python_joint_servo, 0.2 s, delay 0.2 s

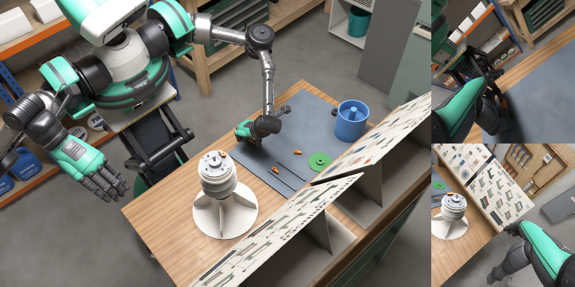R joints 103 63 -54 99 -90 97 -163, 472 -280 1274, 0 0 -100, 94 34 0, 96, tips 15 -12 123, 21 106 124, 4 106 125, -13 107 122, -28 104 102. L joints 77 47 -87 90 104 -106 -133, 393 221 877, 0 0 -100, 100 3 0, 11, tips 18 -28 107, 18 -64 108, 6 -44 66, -10 -41 58, -21 -40 53. Torso joints 284. Base. Camera 1040 -304 1964, -53 31 -79, 63 77 -12
right.servo_j([1.804, 1.096, -0.940, 1.725, -1.569, 1.700, -2.852])
right.gripper.move(0.096)
right.move_thumb(0.015, -0.012, 0.123)
right.move_index(0.021, 0.106, 0.124)
right.move_middle(0.004, 0.106, 0.125)
right.move_ring(-0.013, 0.107, 0.122)
right.move_little(-0.028, 0.104, 0.102)
left.servo_j([1.339, 0.812, -1.520, 1.564, 1.822, -1.846, -2.323])
left.gripper.move(0.011)
left.move_thumb(0.018, -0.028, 0.107)
left.move_index(0.018, -0.064, 0.108)
left.move_middle(0.006, -0.044, 0.066)
left.move_ring(-0.010, -0.041, 0.058)
left.move_little(-0.021, -0.040, 0.053)
torso.move(0.284)
base.move(0.000, 0.000, 0.000)

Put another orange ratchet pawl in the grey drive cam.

right.servo_j([1.805, 1.095, -0.940, 1.724, -1.569, 1.700, -2.853])
left.servo_j([1.462, 0.777, -1.452, 1.538, 1.994, -1.892, -2.061])
left.gripper.move(0.000)
left.move_thumb(0.018, -0.034, 0.104)
left.move_index(0.019, -0.056, 0.105)
left.move_middle(0.006, -0.045, 0.063)
left.move_ring(-0.011, -0.042, 0.056)
left.move_little(-0.021, -0.040, 0.052)
